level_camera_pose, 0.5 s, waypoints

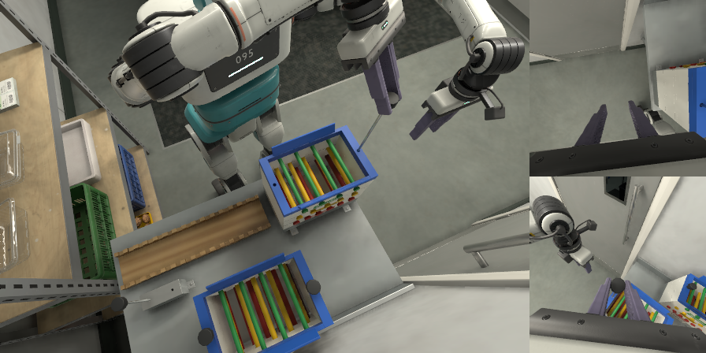R 228 448 334, 45 82 -35, -61 -1 -80, 30. L 412 653 389, 0 100 0, -92 0 -38, 51. Base. Camera 912, -4 93 37, 100 4 0
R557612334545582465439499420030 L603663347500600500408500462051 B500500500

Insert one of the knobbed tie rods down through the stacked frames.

R557644333545582465439499420000
